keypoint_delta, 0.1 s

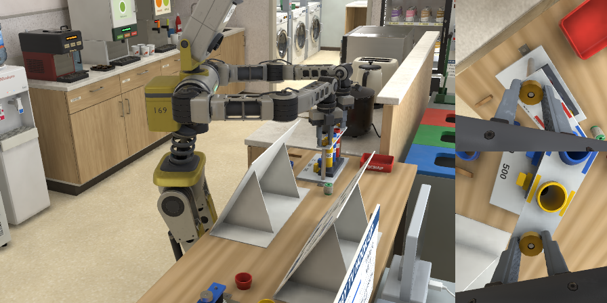R 328 641 1669, 0 100 0, 99 0 16, 28. L 428 642 1870, 0 100 0, 29 0 -96, 29. Base. Camera 804, -1 37 93, 100 4 0

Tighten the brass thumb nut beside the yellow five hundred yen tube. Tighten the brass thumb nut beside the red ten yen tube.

R500500500528500513472500486 L500500500483500527517500473 B500500500
